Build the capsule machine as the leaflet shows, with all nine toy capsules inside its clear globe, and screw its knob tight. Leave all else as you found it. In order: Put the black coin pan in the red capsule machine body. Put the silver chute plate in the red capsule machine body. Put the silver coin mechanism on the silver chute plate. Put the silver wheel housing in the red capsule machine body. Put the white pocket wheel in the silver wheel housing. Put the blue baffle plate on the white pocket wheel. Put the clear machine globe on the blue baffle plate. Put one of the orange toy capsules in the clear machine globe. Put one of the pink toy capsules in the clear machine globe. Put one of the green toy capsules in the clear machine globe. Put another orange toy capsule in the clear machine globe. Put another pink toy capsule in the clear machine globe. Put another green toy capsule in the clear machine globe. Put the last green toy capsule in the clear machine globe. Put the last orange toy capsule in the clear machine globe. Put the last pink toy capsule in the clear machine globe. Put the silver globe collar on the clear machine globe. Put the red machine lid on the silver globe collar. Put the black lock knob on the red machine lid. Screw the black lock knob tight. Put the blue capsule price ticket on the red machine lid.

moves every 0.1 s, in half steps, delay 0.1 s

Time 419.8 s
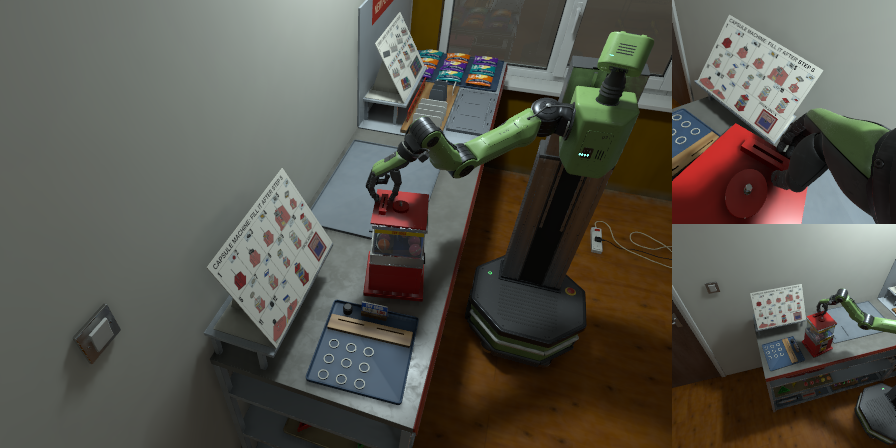C542 R530722527500598482401502512029t515525624i524569625m506569625r490541566e593724572

hold
R501498498m501501500
R501490498m501501501e500488500
R501478498e500476500
R500464500m500499500e500464500
R500456500e500458500
R500446500e499450497
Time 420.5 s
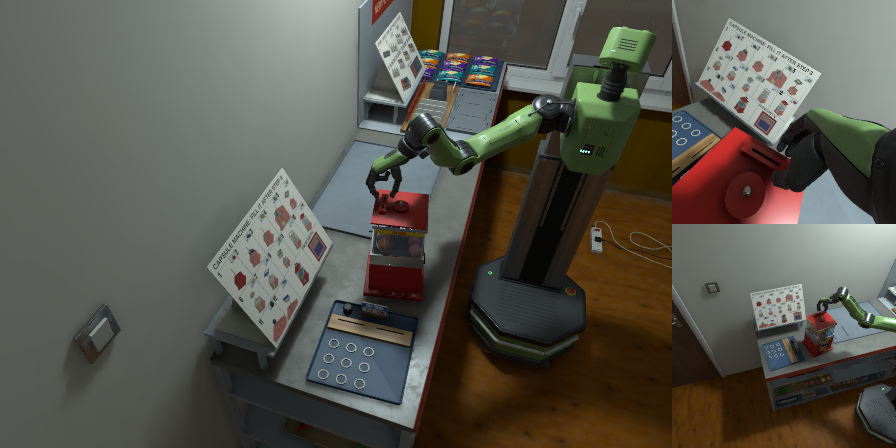C542 R530717527500598482401502512029t515525624i524569625m507569625r490541566e593717572

R501442498e499446497
R501446498e499448497
R501448498e501452498
R501452498e500454500
R500450500e500452500
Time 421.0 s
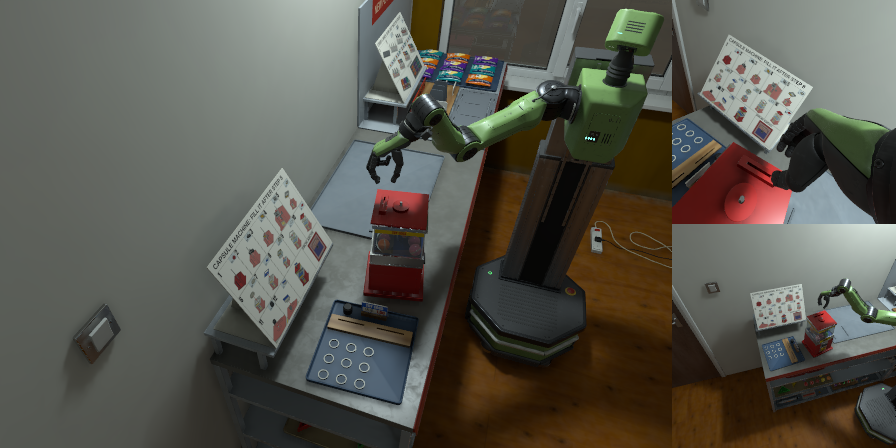C542 R530703527500598481401502512029t515525624i524569625m506569625r490541566e593704572

R500452500e500452500
R500452500e500452500
R501454498e500454500
R501452498e500452500
R501450498e501452498
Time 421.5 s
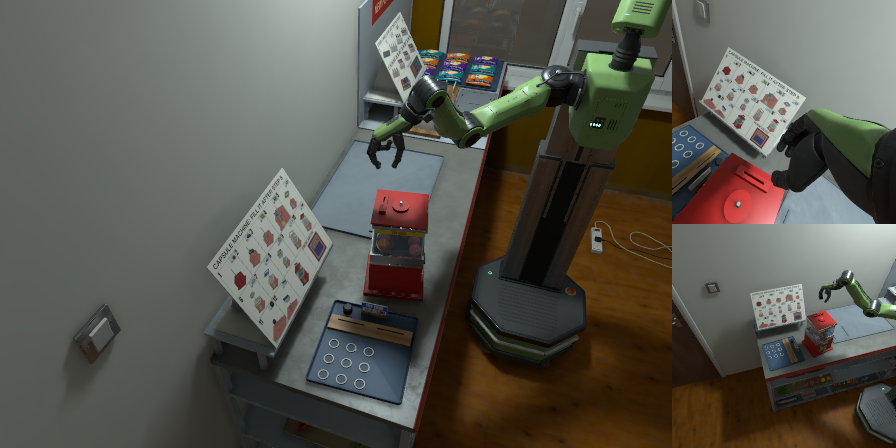C542 R530690527500598481401502512029t515525624i524569625m506569625r490541566e593691572

R501450498e500452500
R500454500e500454500
R498454499e500454500
R498454499e500454500
R501456498e500456500
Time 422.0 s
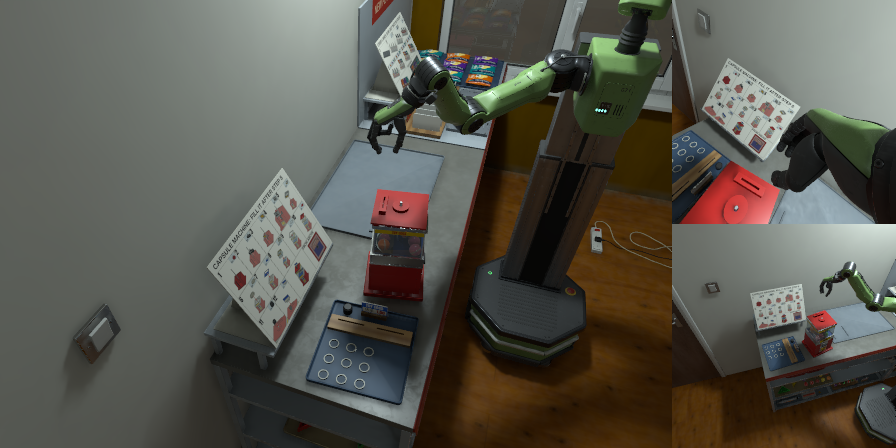C542 R530678527500598481401502512029t515525624i524569625m506569625r490541566e593679572

R501464498e502460501
R501474498e500472500
R500488500
hold
hold
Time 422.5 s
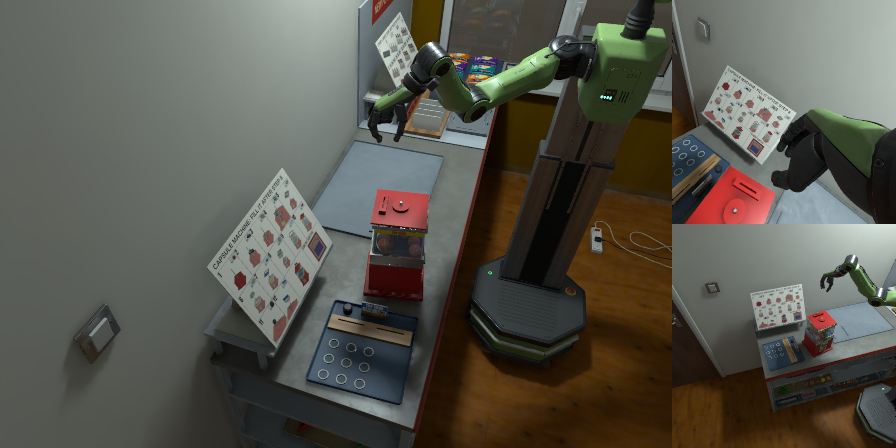C542 R530671526500598482401502512029t515525624i524569625m506569625r490541566e593673572

hold
hold
hold
Rt500498501i499503501m500499499
Rt500490502i498512503m499489492
Rt500477502i496525502m499481477
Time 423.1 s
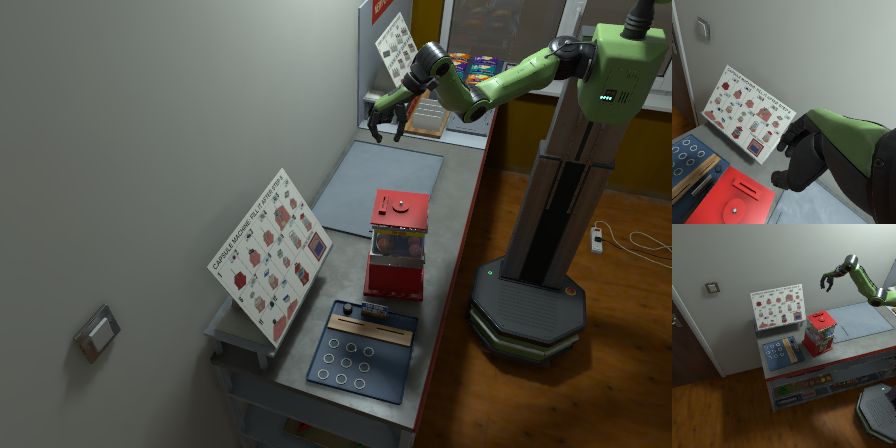C542 R530671527500598482401502512033t515522625i523574627m506565623r490541566e593673572

Rt500470499i494529498m500478460
Rt501474496i495523495m499488464
Rm501495479
Rt500493498i497506498m501499490
Rm501500495
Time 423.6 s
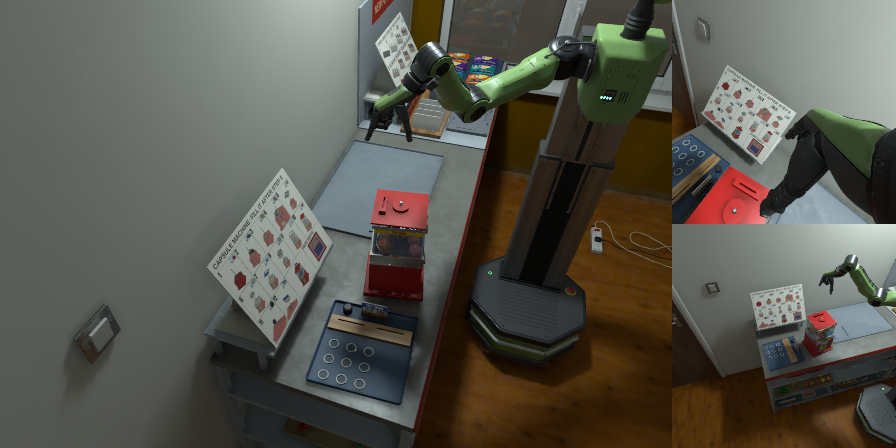C542 R530671527500598482401502512070t515488623i517602625m506543578r490541566e593673572

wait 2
Ri500501500m500500499
hold
B501500500
B504500500
B509500500
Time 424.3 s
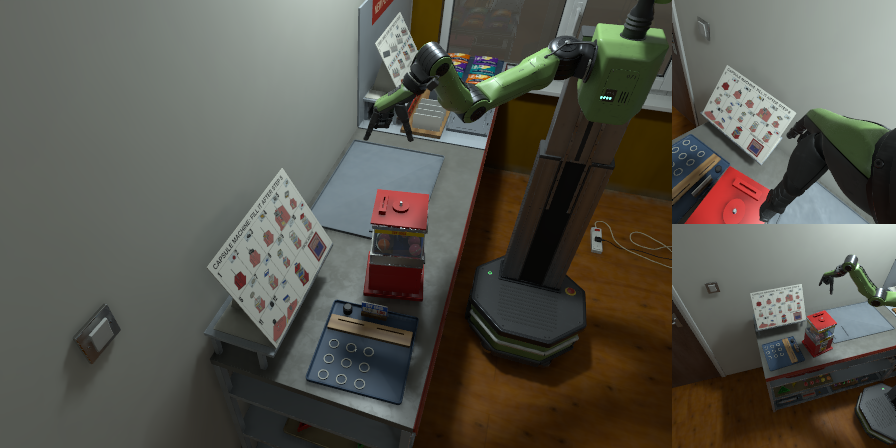C542 R530671526500598482401502512072t515487623i515604624m506544574r490541566e593673572

B514500500
B519500500
B523500500
B527500500
R501500498 B532500500
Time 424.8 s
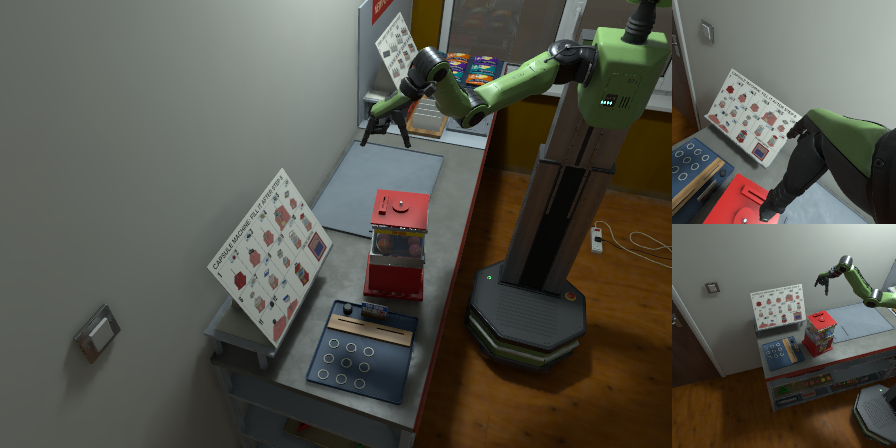C542 R526671516500598482401502512072t515487623i515604624m506544574r490541566e590673562

B536500500
B540500500
B544500500
B548500500
B551500500
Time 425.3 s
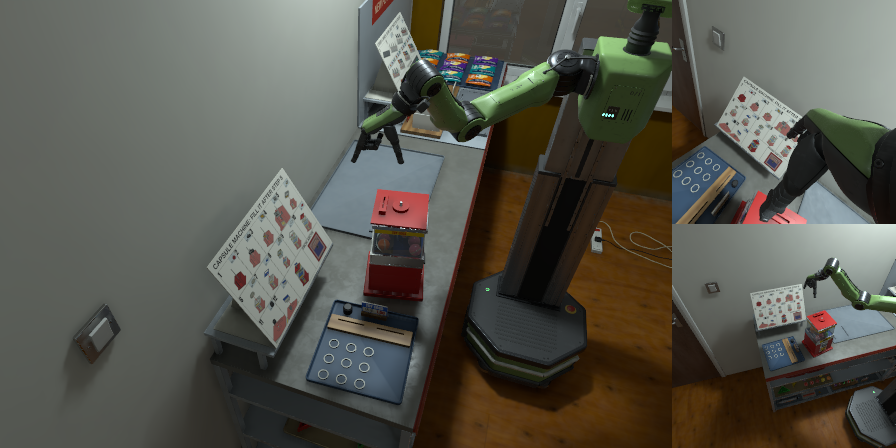C542 R519671496500598482401502512072t515487623i515604624m506544574r490541566e582673541

B555500500
B558500500
B561500500
B564500500
B567500500
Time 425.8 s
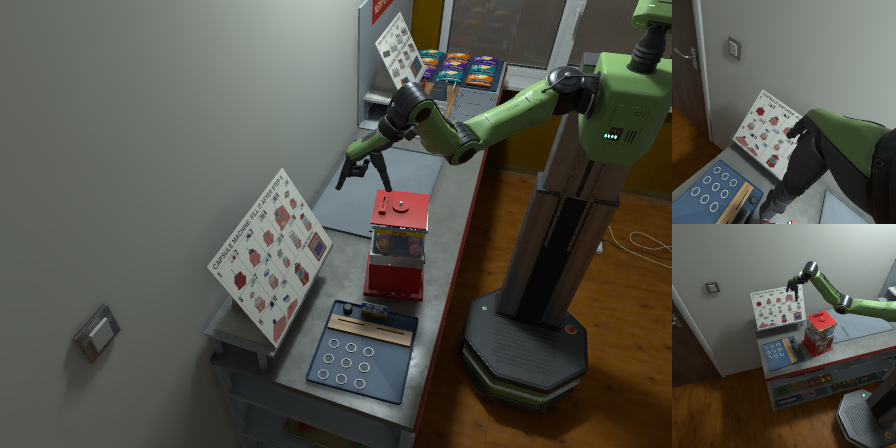C542 R509671467500598482401502512072t515487623i515604624m506544574r490541566e572673512

B569500500
B571500500
B573500499
B574500499
B575500500
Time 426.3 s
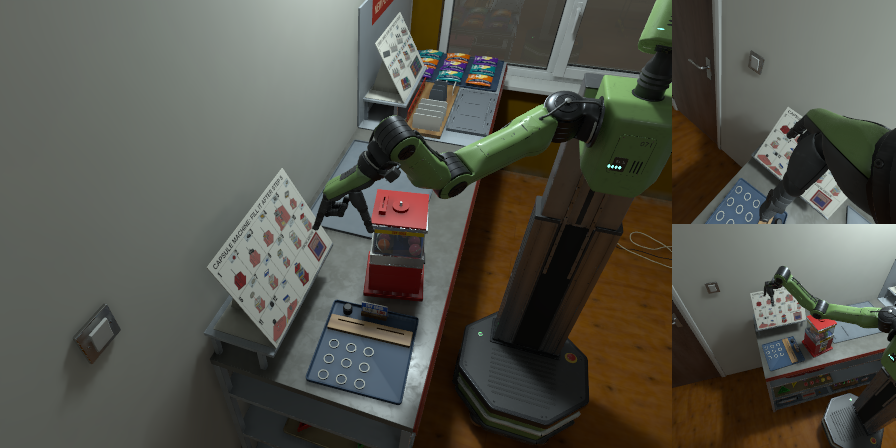C542 R497671432500598482401502512072t515487623i515604624m506544574r490541566e560673477

B577500500
B578500500
B578500500
B578500500
B578500500
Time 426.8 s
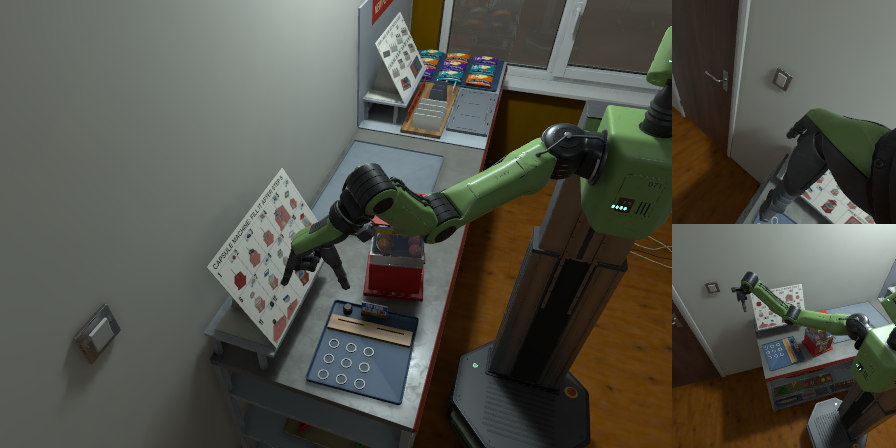C542 R483671393500598482401502512072t515487623i515604624m506544574r490541566e546673439

B578500500
B578500500
B577500500
B575500500
B574500500
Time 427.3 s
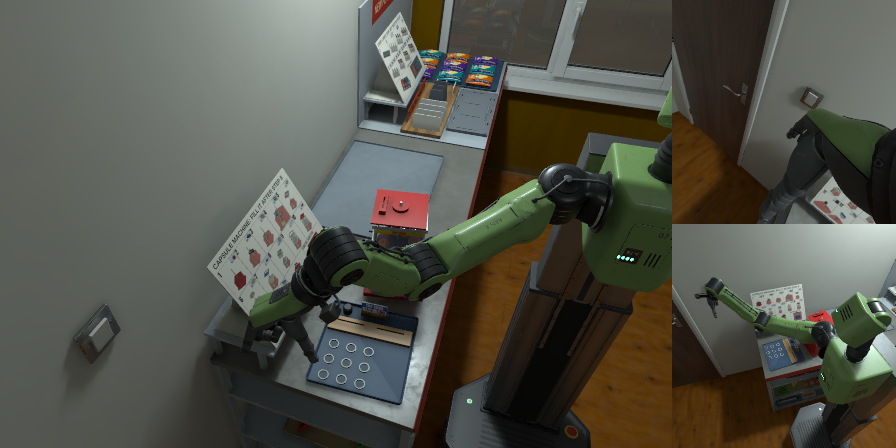C542 R469671355500598482401502512072t515487623i515604624m506544574r490541566e533673400

B573500499
B571500499
B568500500
B565500500
B563500500
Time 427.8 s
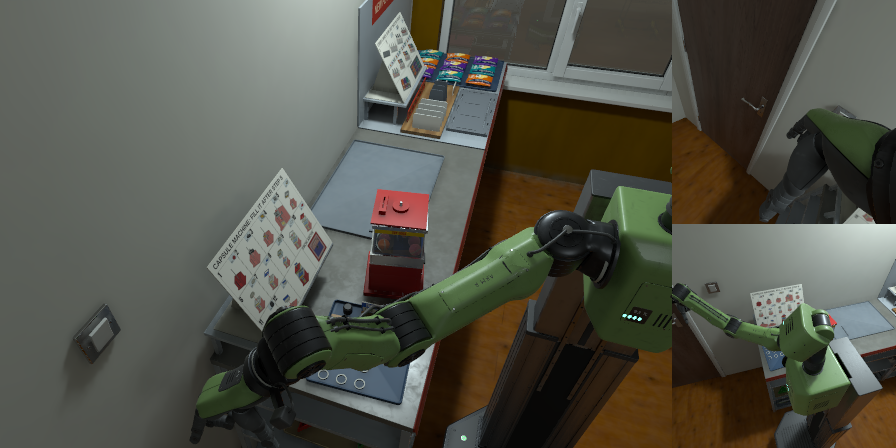C542 R457671320500598482401502513072t515487623i515604624m506544574r490541566e520673366

B561500500
B558500500
B554500500
B550500500
B546500500
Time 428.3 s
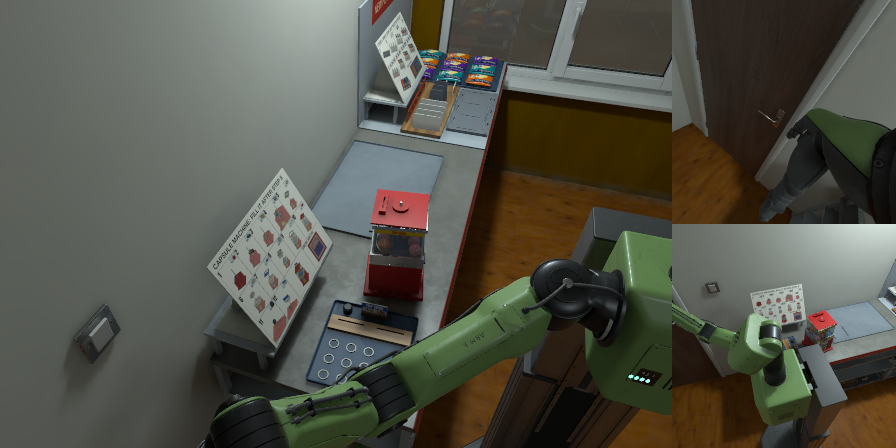C542 R447672292500598482401502513072t515487623i515604624m506544574r490541566e510673338

B543500500
B539500500
B535500500
B531500500
B526500500
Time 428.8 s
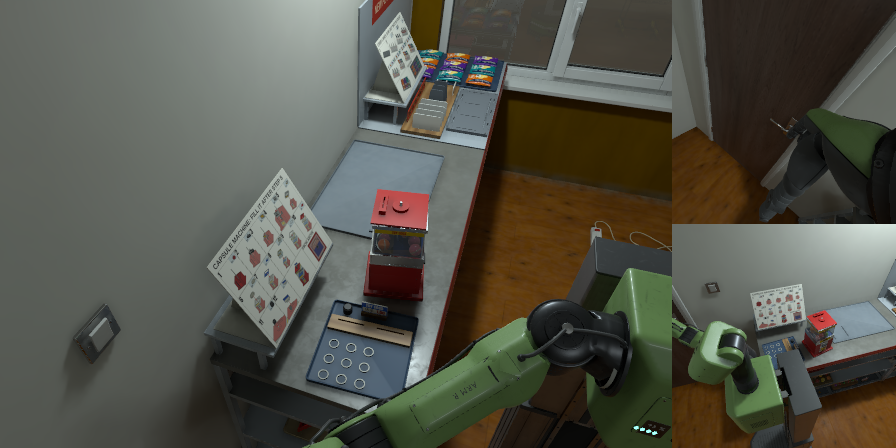C542 R440672274500598482401502513072t515487623i515604624m506544574r490541566e504673319

B522500500
B517500500
B513500500
B508500500
hold
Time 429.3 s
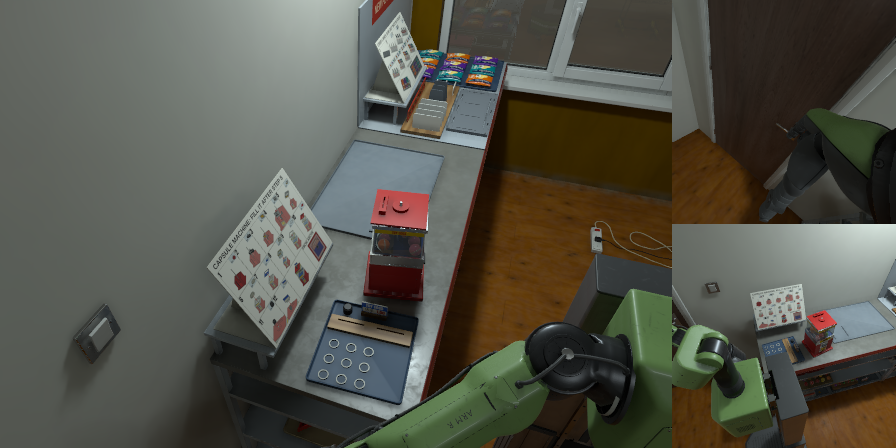C542 R438671266500598482401502513072t515487623i515604624m506544574r490541566e501673311

B501500494
B500500482
B500500467
R498500503 B500500454
R497500505 B500500443
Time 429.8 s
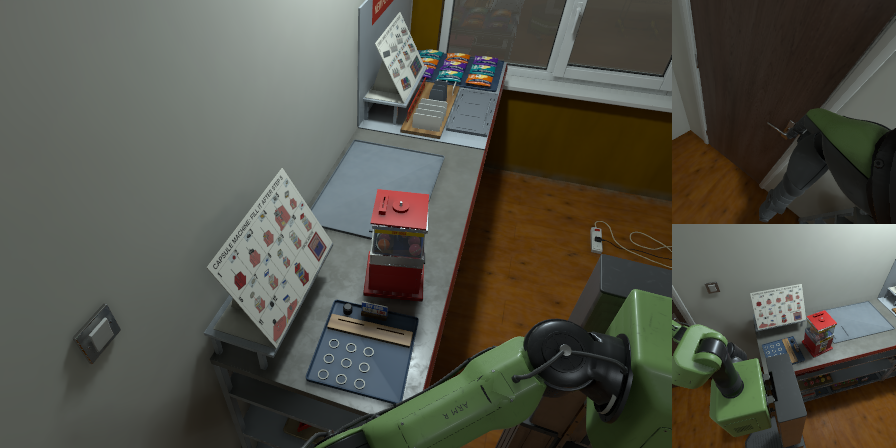C542 R432671281498598482402502521072t515487623i515604624m506544574r490541566e498673321

R497498505 B500500434
B500500428
B500500424
B500500422
B500500422
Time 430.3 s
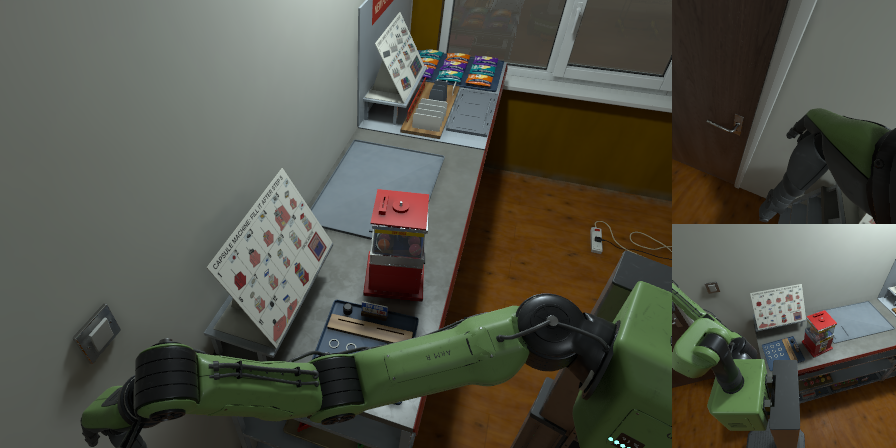C542 R420671333494598483411502545072t515487623i515604624m506544574r490541566e495672355

R502500501 B500500426
B500500433
B500500442
R502500497 B500500453
R501500494 B500500466
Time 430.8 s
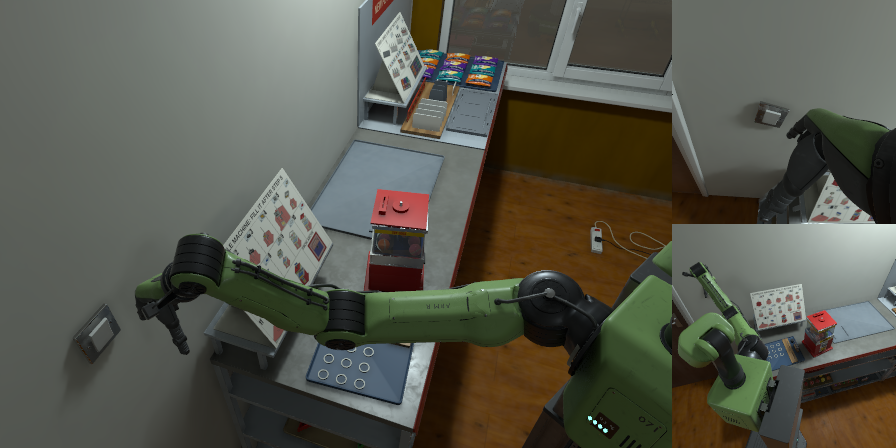C542 R422671381490598485424502565072t515487623i515604624m506544574r490541566e500672384

B500500480
R500500496
R500500496
hold
R501500498
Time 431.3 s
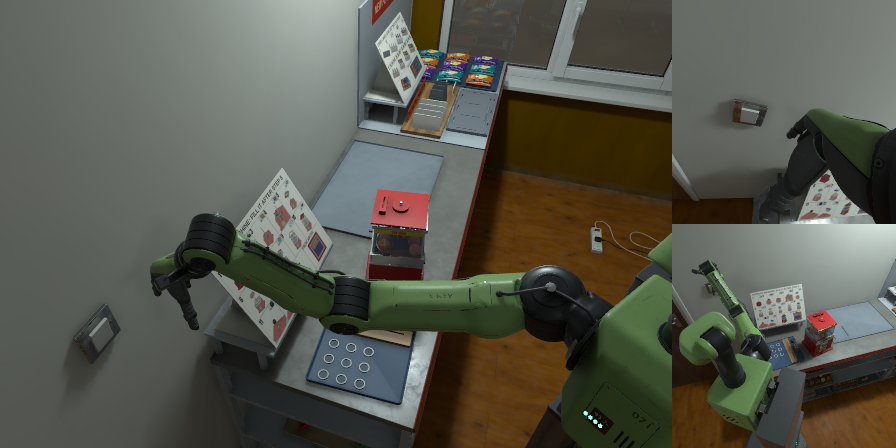C542 R423671387490598485426502567072t515487623i515604624m506544574r490541566e501673388

hold
hold
hold
hold
hold
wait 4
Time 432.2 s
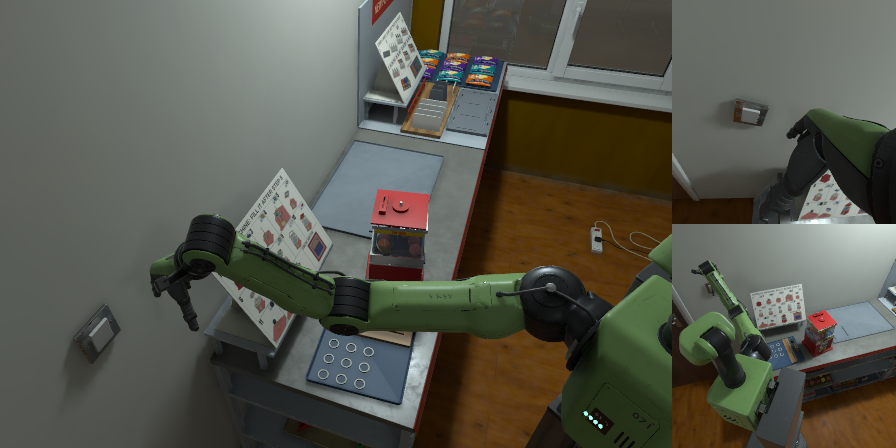C542 R423671387490598485426502567072t515487623i515604624m506544574r490541566e501673388

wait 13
R508522507506502501500t500510501i499495501
R517546514514506503500t500517501i499488501
R526572524520508502500t500515501i500488501
R531588527521510503500t500513500i500492499
R534598528523510504500t500513500i500492499
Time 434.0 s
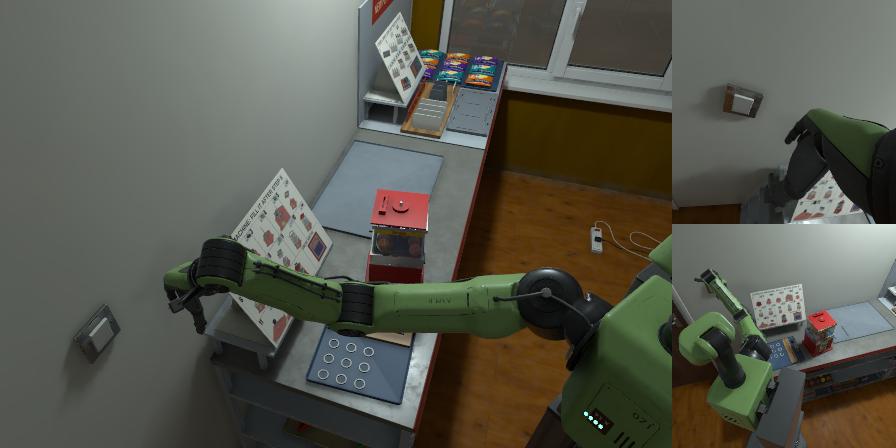C542 R428685391487599499430492571047t515505624i515590626m506544574r490541566e506685395

R538598530522508506500t500511500i500490500
R539596533522506506500t500505500i500490500
R542596535520506505500t500503500i500495500
R544594536519504504500t500499500i500499500
R547592535517502503500t501507499i501492499m500500499r500500499
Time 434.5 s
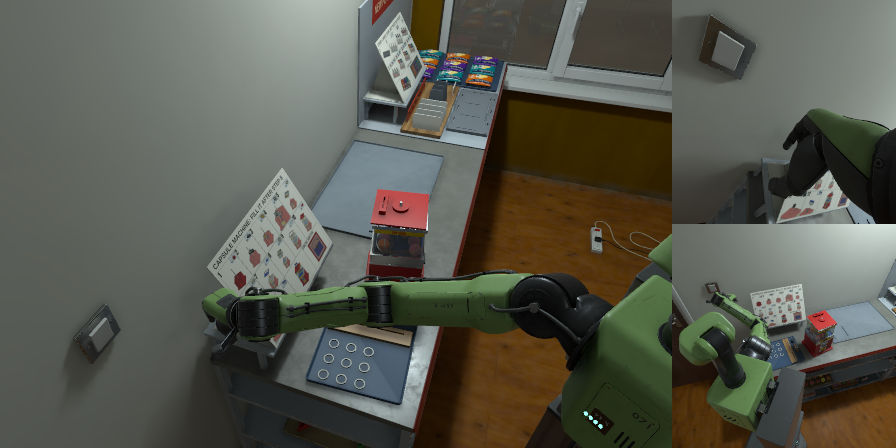C542 R438710401483597519435475572031t515515624i515579625m506544574r490541566e520699412

R548592536514502503500t500501500i500498500m500499500r500499500
R549590539512500502500t501507499i501492499m500500499
R550588542512500502500t500498500i500503500m500500501r500500501
R552586545511498501500
R554584546509496500500
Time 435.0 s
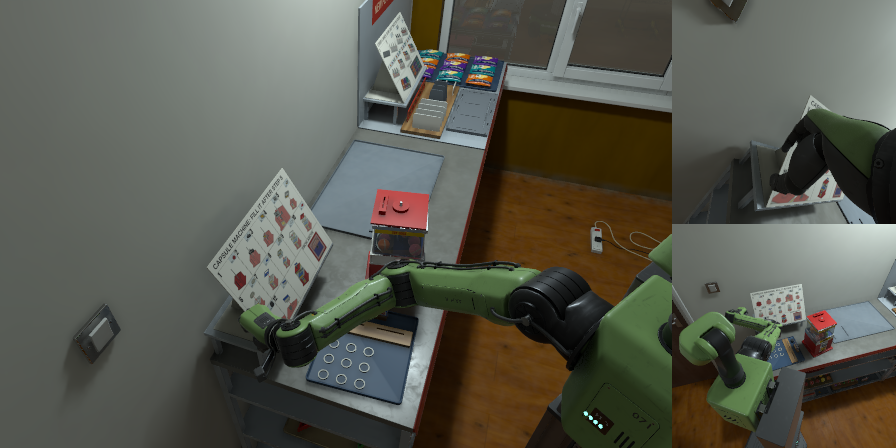C542 R451733412480593530436464568026t515518624i515576625m506544574r490540566e535700428

R557582546507496499500
R558580548505496498500
R560578552504496497500
R562574553502494497500
R563572556498494495500
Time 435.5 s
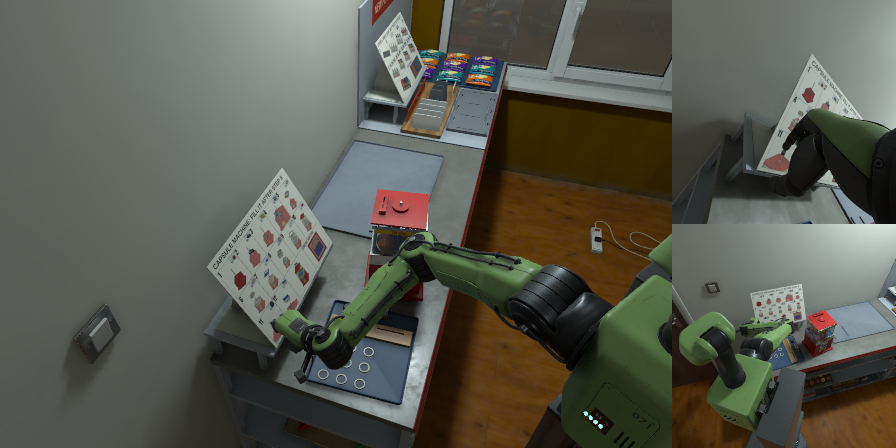C542 R466754426479592533432462563028t515517624i515577625m506544575r490540566e546693441

R564570558497494494500
R563566560496494491500
R562564565494494490500
R559562570492494489500
R554558576492492486500
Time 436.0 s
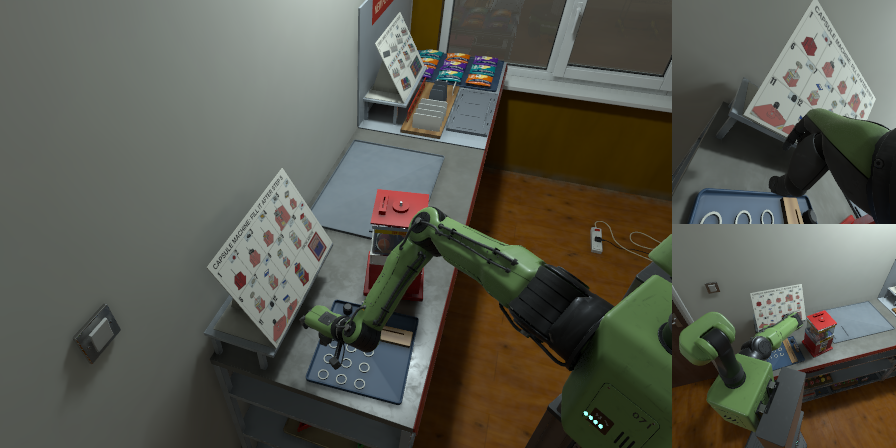C542 R483771443484595527426470560028t515517624i515577625m506544575r490540566e551681448

R547554584490492485500
R543550591486490483500
R539542595485490482500
R539534598483490481500
R539526595485490482500
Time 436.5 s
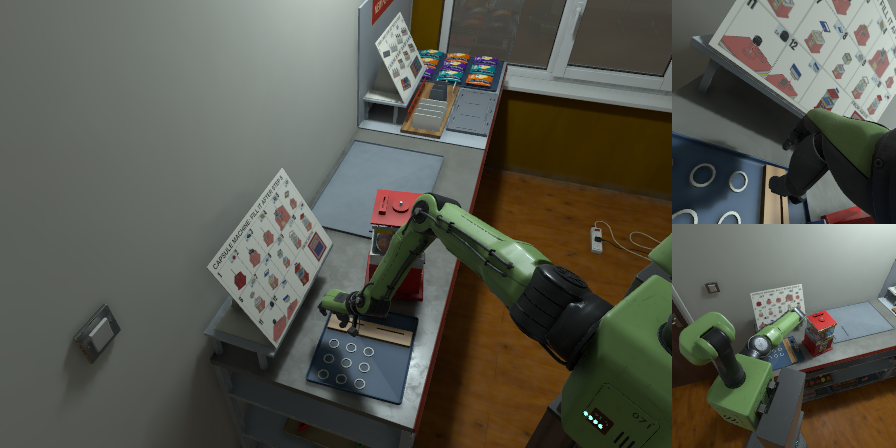C542 R494783466497599515418489556028t515517624i515577625m506544575r490540566e552674451

R535514577487492486500
R526506551490494490500
R514500524
hold
R499500497500500500500
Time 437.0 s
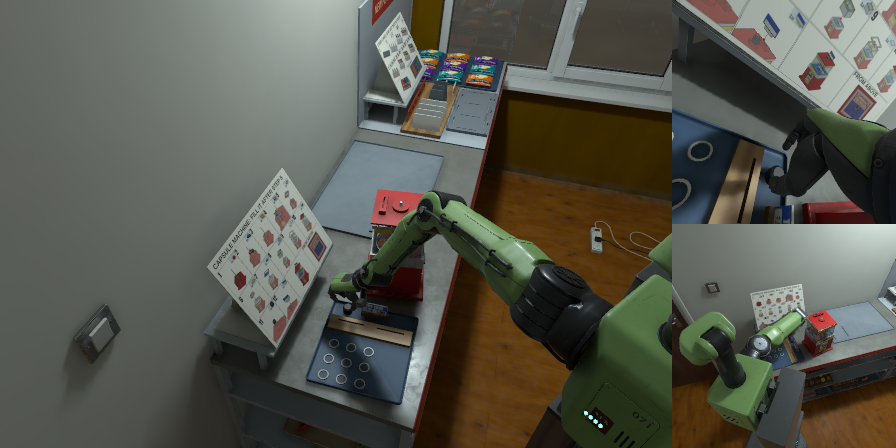C542 R500785478505600507415500553028t515517624i515577625m506544575r490540566e554674452

hold
R500500500
R502500501500502500500t500501500i500498500
R508502507495512504500t500506500i500495500m500500499r500500499
R515504513493522508500t500501500i500498500m499500500r500500499
R518504517492528509500t500506500i500495500m500500499
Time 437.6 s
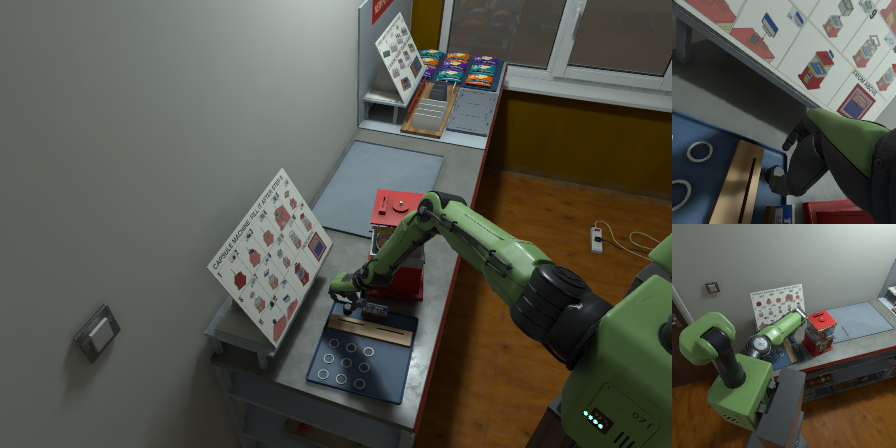C542 R500786479503600505418500557024t515520624i515574625m506544574r490540566e555675452

R518504517492526509500t500498500i500501500m500500501r500500501
R510502510494516506500m500500501
hold
R500500500
Rm500500499
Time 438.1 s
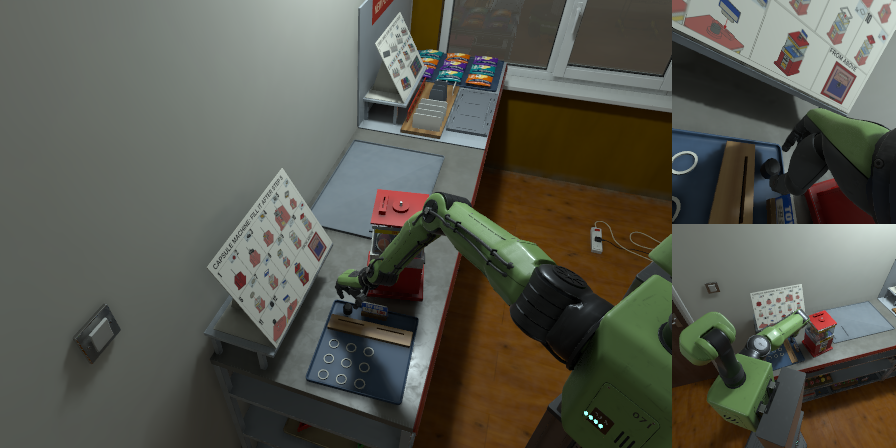C542 R503786481498600500427498569026t515519624i515575625m506544575r490540566e557676452

hold
R499508502500494500500
R498518503501488498500
R501528503500488500500
R499532502501490503500
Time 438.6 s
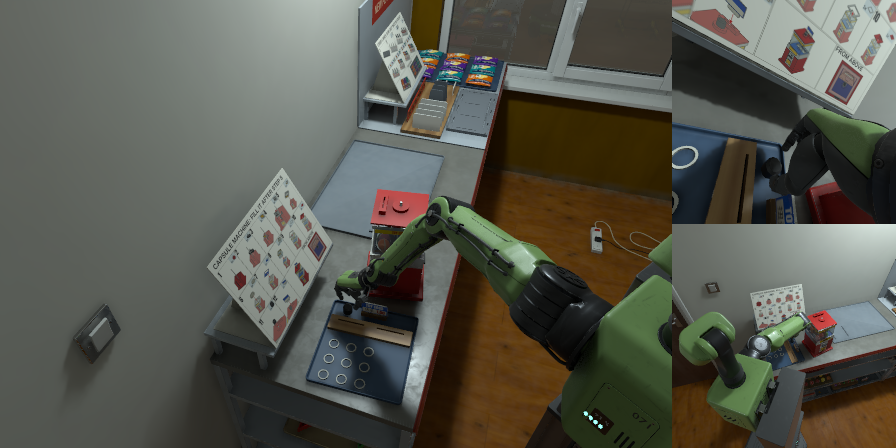C542 R503790482498600501423498564026t515518624i515575625m506544574r490540566e561681452

R500532500501492503500
R499526497
R500516496500496500500
R499506497500498500500
hold
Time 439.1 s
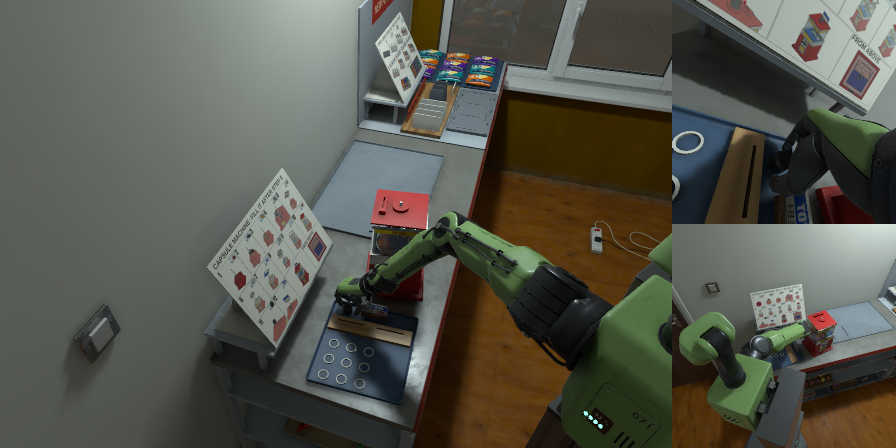C542 R503795482497600501420498560026t515518624i515575625m506544574r490540566e565690449

Rt500503500i500497500
Rt500504500i500496500
hold
Rt500504500i500496500
Ri500496500
Rt500503500
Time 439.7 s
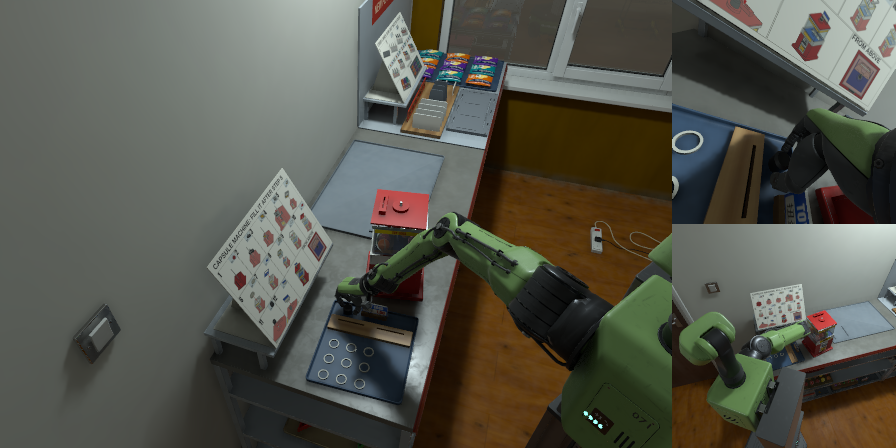C542 R503795482497600501420497561019t515523624i516570625m506543574r490540566e565690449

Rt500503500i500496500
Ri499496500
Rt500499500i499500500
Rt500505499i501495499r500500499
Rt501512497i502489497m500500497r500500497
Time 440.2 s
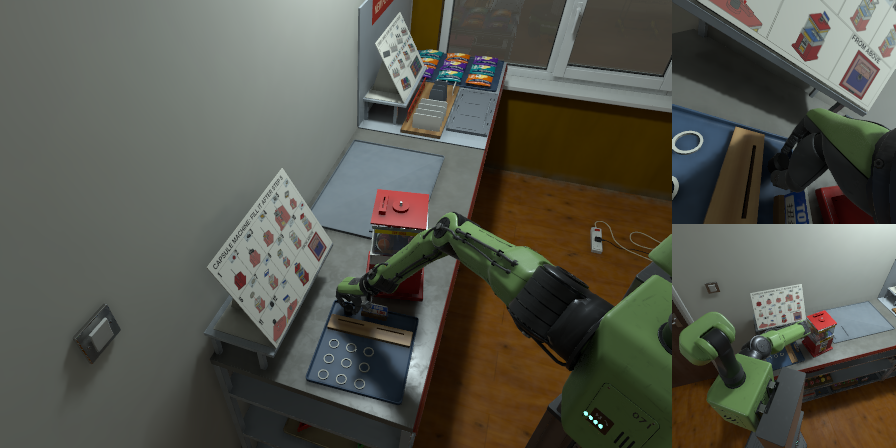C542 R503795482497600501420497561016t515525624i515567625m506543574r490540566e565690449

Rt501517496i502484495
Rm500500497r500500497
Rt501516496i502484495m500500497r500500497
Rm500500497r500500497
Rm500500497r500500497
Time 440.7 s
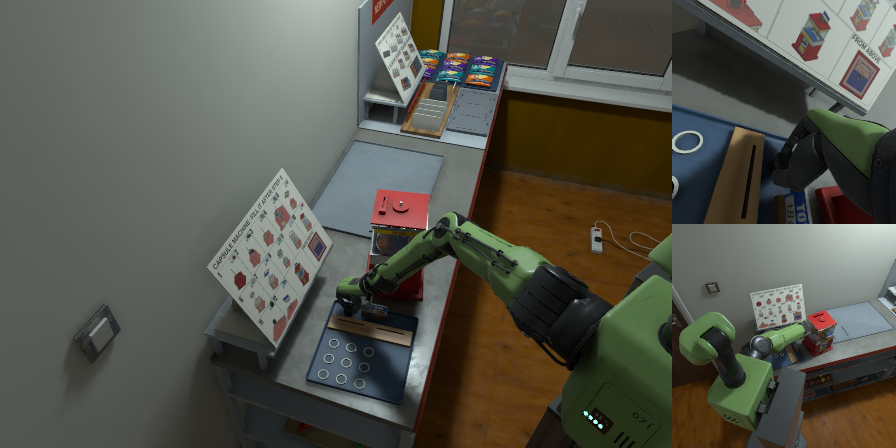C542 R503795482497600501420497561013t515527624i515566625m506544569r490540561e565690449

Rm500500497r500500497
R500498500
R500490500m500500497r500501497e500490500
R500474500e500474500
R501456498e499456502
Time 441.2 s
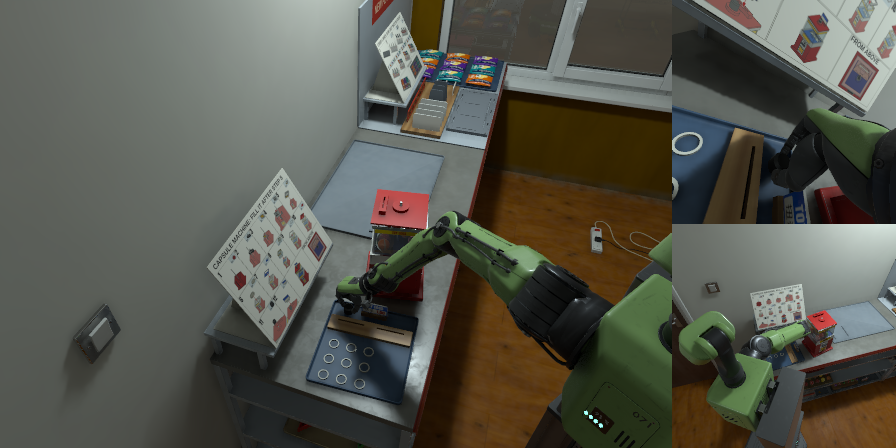C542 R503793482497600501420497561013t515527624i515566625m506544564r490541557e564687450

R503446499m500501498r500501499e498444503
R503444499e495440504
R501448498e498446503
R501458498e501460498
R500474500e506480494
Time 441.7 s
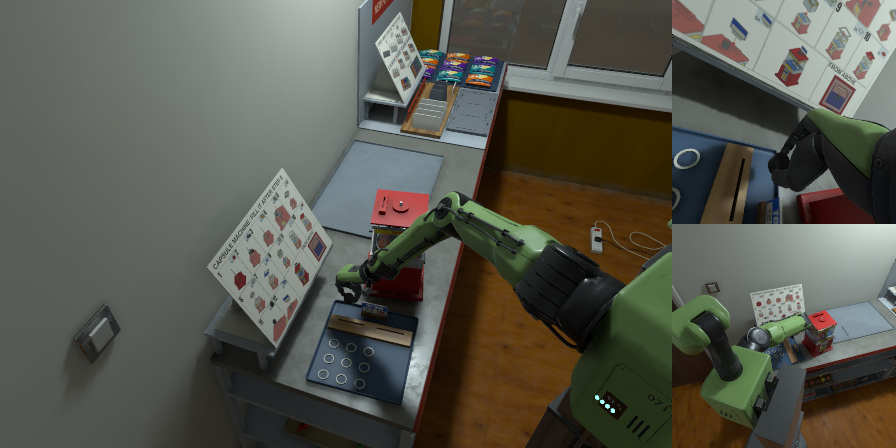C542 R503780482498600501420498561014t515527624i515566625m506545562r490542556e564673450

hold
hold
R500500500
hold
hold
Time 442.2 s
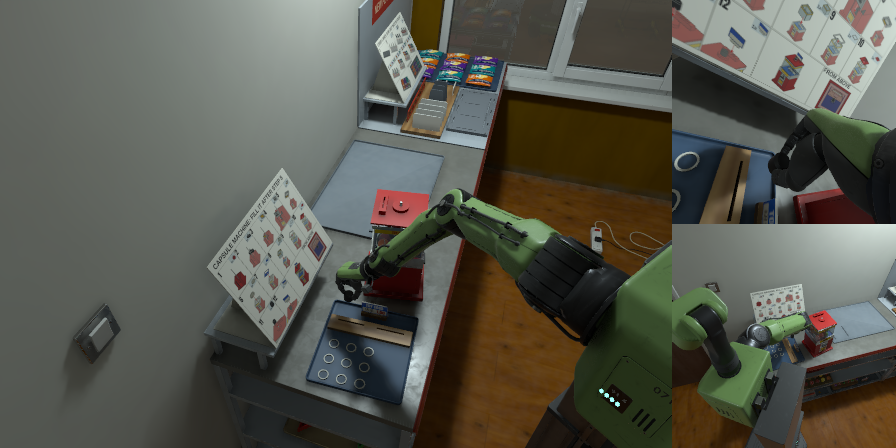C542 R503779482497600501420498561014t515527624i515566625m506545562r490542556e565673450

R488492493500492500500
R472484484500484500500
R458476477500474500500
R451472473498470499500
R449470469500466500500
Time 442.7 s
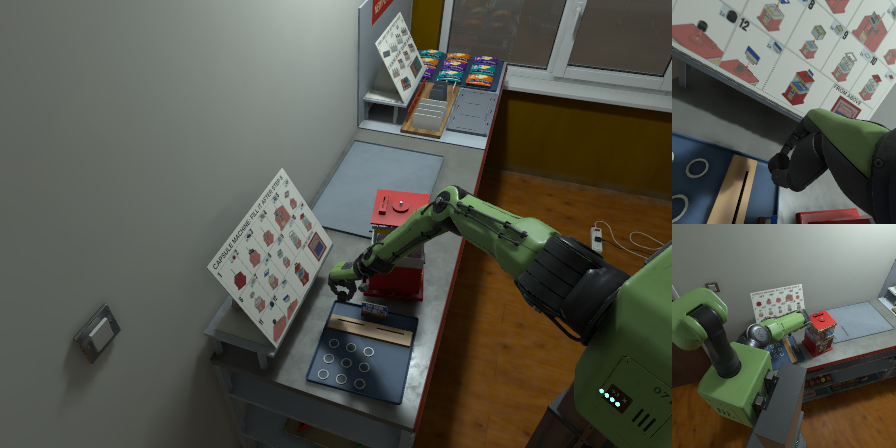C542 R495774478498600500412498547014t515527624i515566625m506545562r490542556e560670450

R450468467500466500500
R452466466500466500500
R454466467500466500500
R457466467499466502500
R457464467499466502500
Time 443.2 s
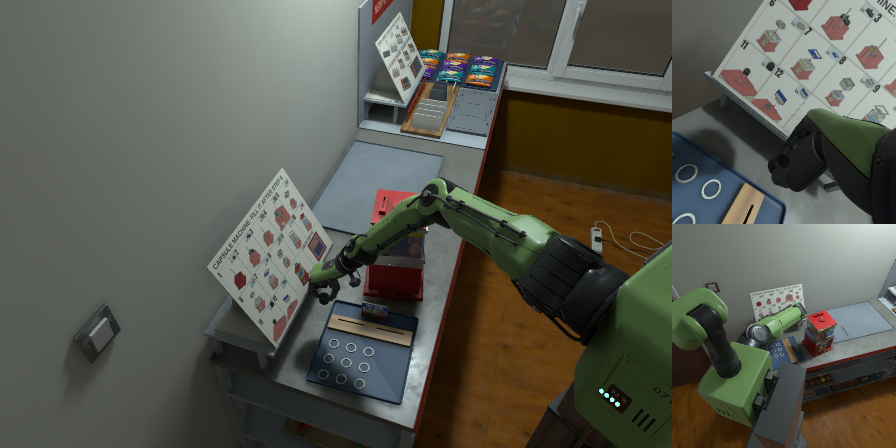C542 R483766469498600499402498517014t515527624i515566625m506545562r490542556e553664449

R458462465500466500500
R459462463500466500500
R459462463497466501500
R460458461499466502500
R461456460500466500500
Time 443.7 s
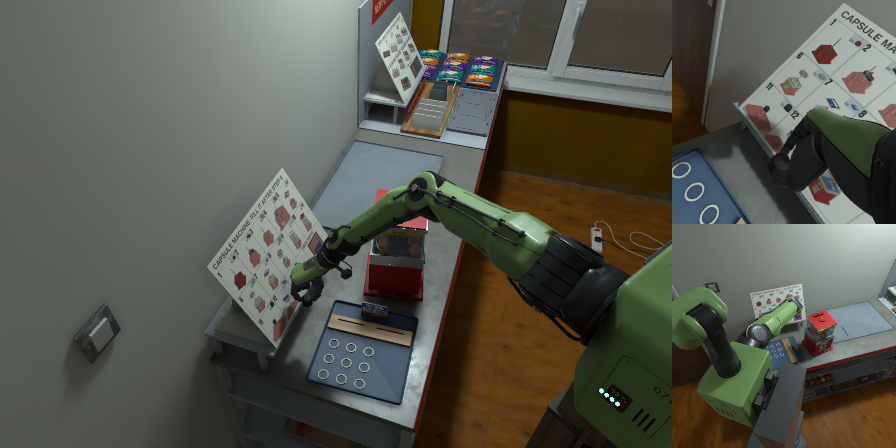C542 R472756459498600498401498486014t515527624i515566625m506545562r490542556e545658447

R463454459500466500500
R463452459500466500500
R464450457499464502500
R467448456499464502500
R468446455500464500500
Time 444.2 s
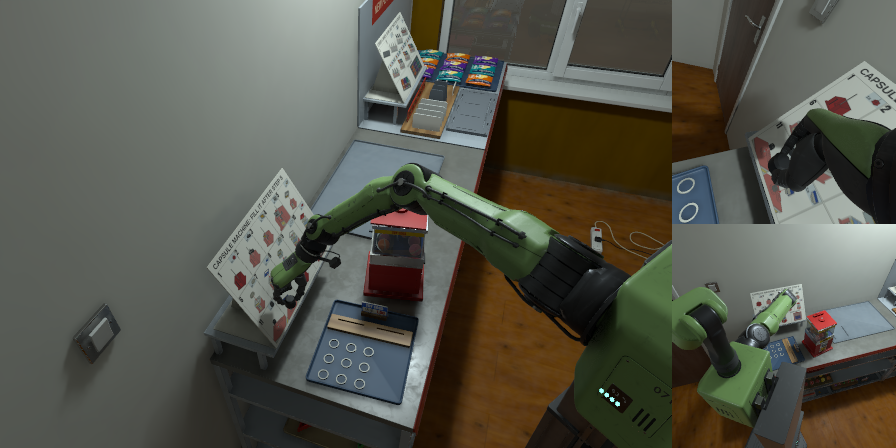C542 R462743448498600498410497456014t515527624i515566625m506545562r490542556e536650444

R471446454500466500500
R472444452498466499500
R472442452498466499500
R473440450500464500500
R475440451502464501500
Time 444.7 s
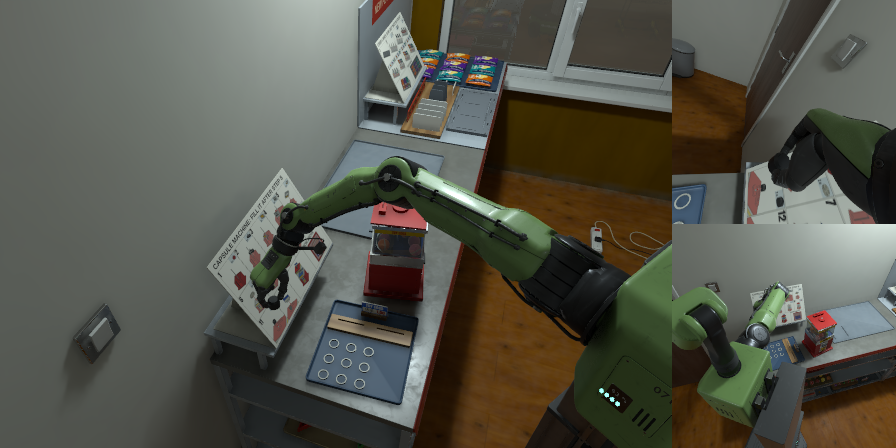C542 R455728436499600497429497430014t515527624i515566625m506545562r490542556e527642438

R476440450502466501500
R476440452503466502500
R475444454504468505500
R476452461506472506500
R478462469508476507500
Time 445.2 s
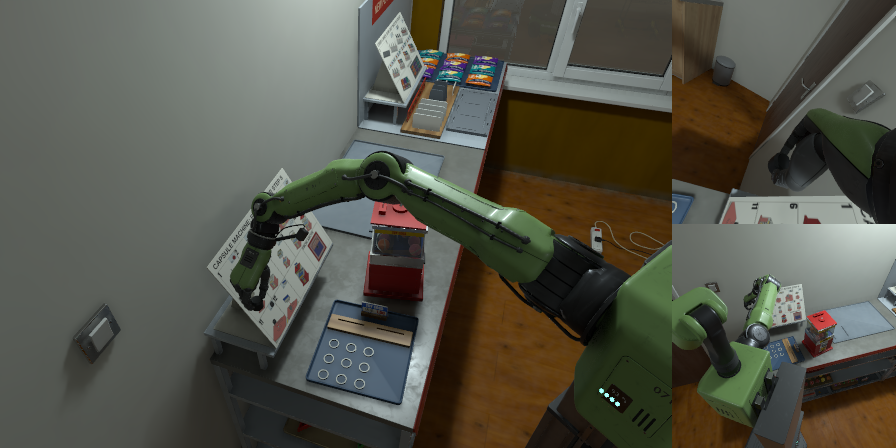C542 R448714424496600501452499412014t515527624i515566625m506545562r490542556e520633431

R483470477506480506500
R488480484505486503500
R493488492503492502500
hold
hold
